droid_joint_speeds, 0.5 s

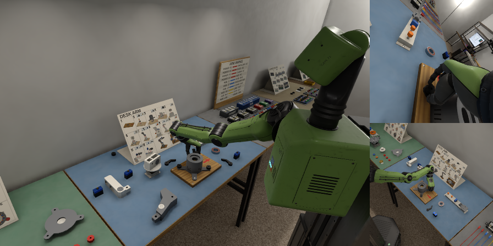R joints 38 36 34 -105 113, 395 -549 41, -10 17 -98, -84 -54 -1, 16, tips 8 26 125, 21 68 126, 6 45 69, -10 42 62. Torso joints 772. Base. Camera 312 532 826, 12 -88 -46, -98 -16 6

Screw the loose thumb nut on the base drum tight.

[0.00, 0.00, 0.00, 0.00, 0.00, 1.00, 0.015, 0.029, -0.001, -0.006, -0.031, -0.006, 0.000, 0.000, 0.000, 0.000, 0.000, 0.000, 0.000, 0.000, 0.000, 0.000]
